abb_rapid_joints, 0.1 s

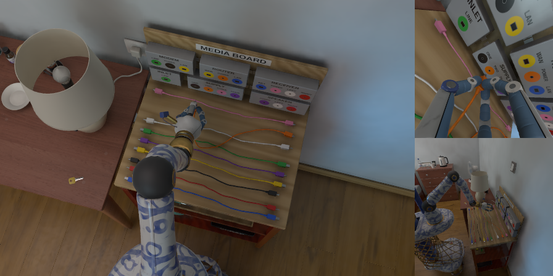R joints -10 44 -7 119 8 -44 64, 670 13 883, 88 -6 -47, 17 -89 43, 5, tips 0 -13 146, 4 2 141, -10 9 145. Torso joints 523. Base. Camera 92 -105 2248, 33 4 -94, 12 -99 0
MoveAbsJ [-10.2,44.2,-7.0,118.7,8.3,-43.9,63.7], vmax, fine, tool0;
g_MoveTo 5.0;
Set_thumb [0.0,-13.2,145.8];
Set_index [4.0,2.2,141.1];
Set_middle [-10.2,9.3,145.4];
Set_torso [523.3];
Set_base [0.0,0.0,0.0];

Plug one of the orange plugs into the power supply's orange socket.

MoveAbsJ [-13.3,50.7,-9.5,108.9,20.1,-37.0,61.2], vmax, fine, tool0;
g_MoveTo 0.0;
Set_thumb [0.0,-0.6,139.2];
Set_index [-1.3,-1.2,137.7];
Set_middle [3.7,-2.7,135.6];
Set_base [0.1,0.1,0.0];
